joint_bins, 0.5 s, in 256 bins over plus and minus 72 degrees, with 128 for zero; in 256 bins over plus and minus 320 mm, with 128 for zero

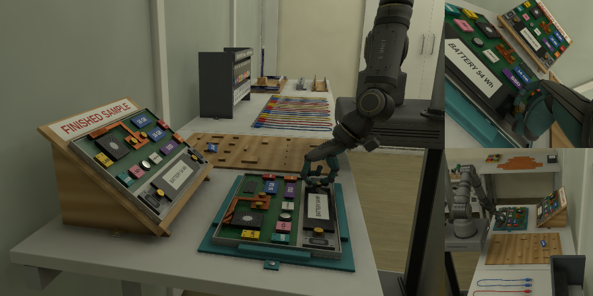R joints -86 42 -7 118 -68 35 144, 227 347 785, 0 0 -100, 100 0 0, 1, tips 8 29 90, 21 47 92, 6 38 58. Torso joints 558. Base. Camera 254 1166 1124, 22 -93 -30, -97 -23 -1

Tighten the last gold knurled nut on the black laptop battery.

128 128 128 128 128 128 128 0 129 128 127 128 128 128 128 128 128 128 128 128 128
